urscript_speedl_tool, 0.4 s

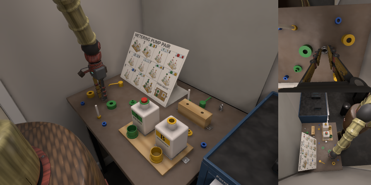R -242 571 777, 0 100 0, -63 0 78, 24. Base. Camera 610, -5 59 80, 100 8 0

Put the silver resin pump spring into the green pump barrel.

speedl(in_tool([-0.002, -0.012, -0.051, 0.00, 0.00, 0.00]), a=5)
rq_move(214)
set_base([0.000, 0.000, 0.000])
